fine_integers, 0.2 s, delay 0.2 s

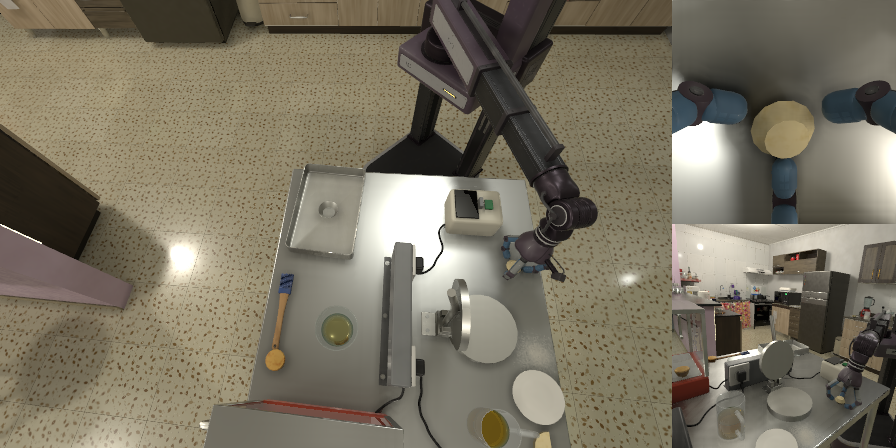R 441 654 6, 22 3 -97, 58 -81 11, 51, tips 0 -33 134, 29 17 135, -29 17 134. Camera 969 620 922, -23 -39 -89, -78 63 -7
44100,65433,562,29244,9573,3442,5092,0,-3311,13403,2905,1696,13476,-2899,1706,13395

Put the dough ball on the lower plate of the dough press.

44132,65517,191,29477,9650,2501,3993,0,-2560,13233,2205,1296,13276,-2451,1428,13248
